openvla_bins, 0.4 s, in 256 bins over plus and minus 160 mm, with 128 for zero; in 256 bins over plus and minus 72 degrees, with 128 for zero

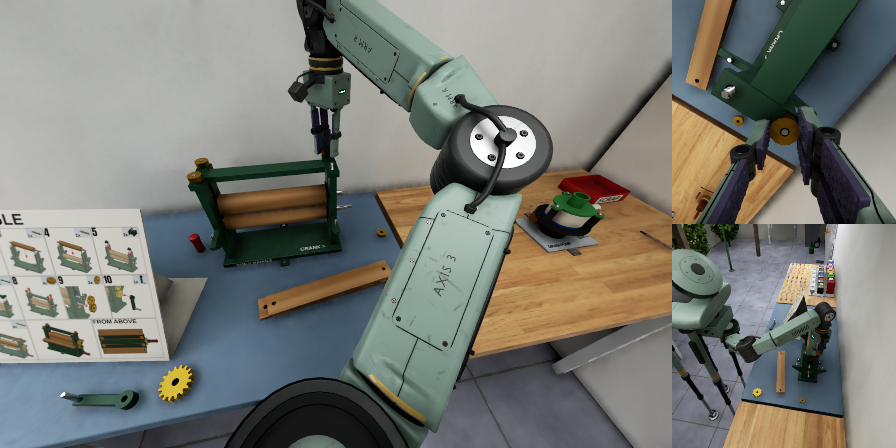R -18 -179 543, 1 73 68, -70 -48 52, 25. Base. Camera 514, 0 -73 -68

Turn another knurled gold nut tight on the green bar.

128 128 128 128 186 182 33 128 128 128
